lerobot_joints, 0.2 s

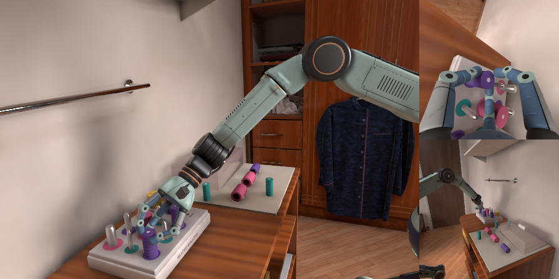R joints -21 45 78 83 30 -52, 625 390 107, 37 71 -60, 92 -16 37, 28, tips 0 -24 146, 16 9 144, -21 13 146. Torso joints 149. Base. Camera 223 850 486, 42 -87 -27, -91 -42 -7
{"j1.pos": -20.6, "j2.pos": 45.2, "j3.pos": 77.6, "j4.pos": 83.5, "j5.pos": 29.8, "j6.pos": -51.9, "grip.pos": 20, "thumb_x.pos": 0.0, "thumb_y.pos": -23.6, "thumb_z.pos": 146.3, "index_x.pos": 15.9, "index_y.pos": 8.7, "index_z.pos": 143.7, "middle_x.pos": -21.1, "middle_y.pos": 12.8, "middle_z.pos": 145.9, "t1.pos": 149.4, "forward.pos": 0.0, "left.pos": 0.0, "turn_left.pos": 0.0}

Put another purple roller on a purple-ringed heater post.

{"j1.pos": -20.6, "j2.pos": 45.2, "j3.pos": 77.5, "j4.pos": 83.4, "j5.pos": 29.8, "j6.pos": -51.8, "grip.pos": 20, "thumb_x.pos": 0.0, "thumb_y.pos": -24.6, "thumb_z.pos": 146.3, "index_x.pos": 16.9, "index_y.pos": 9.7, "index_z.pos": 143.7, "middle_x.pos": -22.1, "middle_y.pos": 13.8, "middle_z.pos": 145.9, "t1.pos": 149.4, "forward.pos": 0.0, "left.pos": 0.0, "turn_left.pos": 0.0}
